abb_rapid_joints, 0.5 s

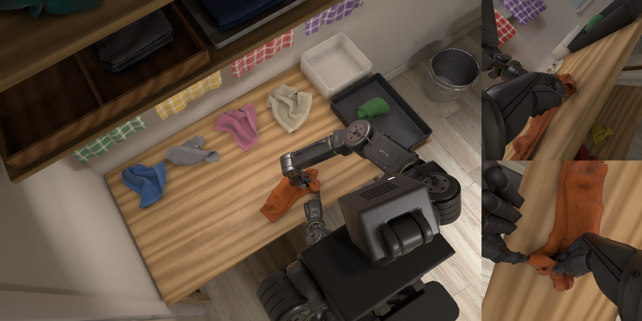R joints 58 11 -117 62 71 -61 -3, 399 -124 834, -27 -71 -64, 23 60 -76, 0, tips 13 32 106, 17 44 106, 3 42 107, -10 39 103, -24 40 91. L joints -20 -3 -38 81 -65 -14 55, 302 -89 835, 32 -18 -93, -80 46 -37, 0, tips 28 -66 80, 24 -92 102, 5 -33 54, -8 -31 50, -18 -31 46. Torso joints 936. Base. Camera 57 228 2288, 36 -11 -93, -51 -85 -10
T_ROB_R: MoveAbsJ [58.2,10.9,-117.3,61.8,71.3,-61.1,-3.1], vmax, fine, tool0;
T_ROB_R: g_MoveTo 0.0;
T_ROB_R: Set_thumb [12.7,32.1,106.3];
T_ROB_R: Set_index [17.5,43.7,105.9];
T_ROB_R: Set_middle [2.8,42.0,107.1];
T_ROB_R: Set_ring [-10.1,38.6,102.5];
T_ROB_R: Set_little [-23.5,39.8,91.3];
T_ROB_L: MoveAbsJ [-20.4,-2.7,-38.2,81.4,-65.4,-13.8,55.0], vmax, fine, tool0;
T_ROB_L: g_MoveTo 0.0;
T_ROB_L: Set_thumb [27.8,-65.8,79.7];
T_ROB_L: Set_index [24.0,-92.2,102.0];
T_ROB_L: Set_middle [4.6,-33.4,53.9];
T_ROB_L: Set_ring [-8.4,-31.4,49.5];
T_ROB_L: Set_little [-18.4,-31.2,46.3];
Set_torso [935.6];
Set_base [0.0,0.0,0.0];

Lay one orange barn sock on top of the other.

T_ROB_R: MoveAbsJ [57.9,10.1,-117.0,61.6,70.3,-59.5,-4.9], vmax, fine, tool0;
T_ROB_R: Set_thumb [14.4,55.4,97.9];
T_ROB_R: Set_index [17.0,31.0,101.0];
T_ROB_R: Set_middle [3.4,33.8,102.9];
T_ROB_R: Set_ring [-10.1,38.8,102.3];
T_ROB_R: Set_little [-23.4,39.7,91.3];
T_ROB_L: MoveAbsJ [-19.7,-2.8,-38.7,80.6,-68.8,-15.3,59.7], vmax, fine, tool0;
T_ROB_L: Set_thumb [28.1,-66.0,80.4];
T_ROB_L: Set_index [24.0,-92.1,102.0];
T_ROB_L: Set_middle [4.6,-33.4,53.8];
T_ROB_L: Set_little [-18.1,-31.2,46.9];
Set_base [-0.1,-0.1,0.0];
